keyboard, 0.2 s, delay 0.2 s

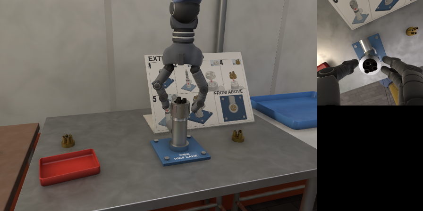R 66 240 715, -1 100 0, 98 1 -17, 64, tips 0 -44 177, 15 43 178, -15 42 178. Camera 401, 0 33 95, 100 -1 0

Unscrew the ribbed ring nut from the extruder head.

> e22
